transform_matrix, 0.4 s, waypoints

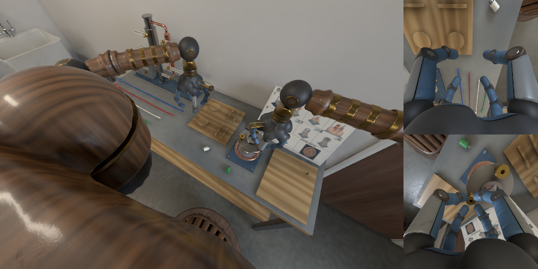R 537 39 1036, 0 0 -100, 100 3 0, 27, tips 0 -24 178, 23 -2 179, 3 22 178, -22 2 178. L 534 448 1048, 0 0 -100, -64 -76 0, 84, tips 0 52 179, 52 0 179, 0 -52 179, -52 0 179. Camera 94 47 1610, 45 35 -82, 61 -79 0
right matrix: -0.031 1.000 -0.004 0.537 1.000 0.031 0.001 0.039 0.001 -0.004 -1.000 1.036; gripper: 0.027; thumb: 0.000 -0.024 0.178; index: 0.023 -0.002 0.179; middle: 0.003 0.022 0.178; ring: -0.022 0.002 0.178
left matrix: 0.765 -0.644 -0.001 0.534 -0.644 -0.765 -0.004 0.448 0.002 0.004 -1.000 1.048; gripper: 0.084; thumb: 0.000 0.052 0.179; index: 0.052 0.000 0.179; middle: 0.000 -0.052 0.179; ring: -0.052 0.000 0.179

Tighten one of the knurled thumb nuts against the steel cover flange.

right matrix: -0.672 0.740 -0.004 0.537 0.740 0.672 -0.002 0.043 0.001 -0.005 -1.000 1.049; gripper: 0.039; thumb: 0.000 -0.030 0.179; index: 0.030 -0.001 0.179; middle: 0.000 0.029 0.179; ring: -0.029 0.000 0.179
left matrix: 0.765 -0.644 -0.001 0.534 -0.644 -0.765 -0.004 0.448 0.002 0.003 -1.000 1.048
